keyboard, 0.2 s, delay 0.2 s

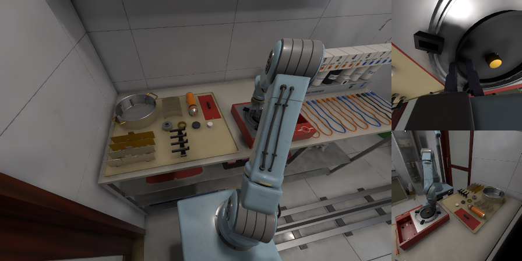R 315 562 576, 1 100 0, 100 -1 -7, 16. Base. Head -12 51. Camera 648, 0 77 64, 100 0 0

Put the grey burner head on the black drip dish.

> a5 r8
